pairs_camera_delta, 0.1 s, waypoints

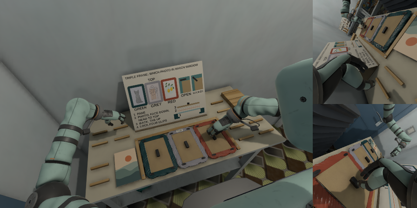R 277 144 690, -5 62 79, -96 19 -21, 12, tips 13 28 104, 18 52 105, 4 52 105. L -190 92 693, -1 50 87, -96 24 -14, 34, tips 13 -16 104, 18 -63 105, 3 -63 105. Base. Camera 659, -7 -70 -71

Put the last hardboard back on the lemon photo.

R: position x=-2 y=-3 z=-4 rotation rx=-1.3 ry=-0.6 rz=+0.7 grip=-4 thumb thumb_x=+0 thumb_y=+3 thumb_z=-1 index index_x=+0 index_y=-2 index_z=-1 middle middle_x=+0 middle_y=-1 middle_z=+0 | L: position x=+0 y=+0 z=+0 rotation rx=-0.1 ry=+0.2 rz=-0.5 grip=-1 thumb thumb_x=+0 thumb_y=+0 thumb_z=+0 index index_x=+0 index_y=+2 index_z=+0 middle middle_x=+0 middle_y=+1 middle_z=+0 | base forward=+0 left=+1 turn_left=+0.0
